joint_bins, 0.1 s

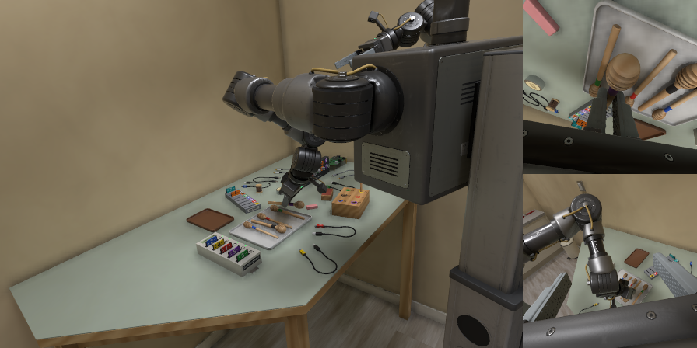R joints 90 36 -33 144 -71 -1 -41, 395 -45 506, 33 88 -35, 93 -36 -4, 110. L joints 95 6 -129 120 -73 -41 -125, 491 151 71, 53 10 -84, -41 90 -15, 10. Torso joints 760. Base. Camera -371 644 543, 85 -40 -34, -46 -88 -11

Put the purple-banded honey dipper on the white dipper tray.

128 128 128 128 128 128 128 255 125 123 123 125 123 126 129 0 128 128 128 128
